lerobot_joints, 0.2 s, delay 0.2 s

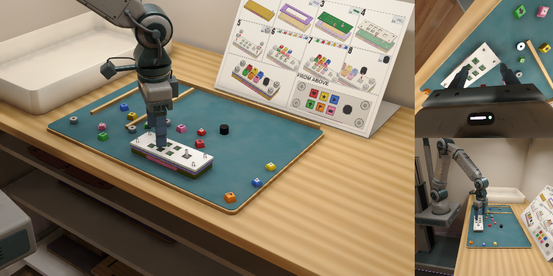R joints 20 14 -6 115 2 51 0, 442 -179 838, -1 0 -100, 44 90 0, 74. Torso joints 344. Camera -167 -991 1428, 58 63 -52, 73 -68 0
{"j1.pos": 19.7, "j2.pos": 14.0, "j3.pos": -6.1, "j4.pos": 115.4, "j5.pos": 1.6, "j6.pos": 51.0, "j7.pos": -0.2, "grip.pos": 67, "t1.pos": 343.9}

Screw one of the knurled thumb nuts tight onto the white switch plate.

{"j1.pos": 21.1, "j2.pos": 11.9, "j3.pos": 3.0, "j4.pos": 118.4, "j5.pos": -1.1, "j6.pos": 50.0, "j7.pos": -41.4, "grip.pos": 67, "t1.pos": 343.9}
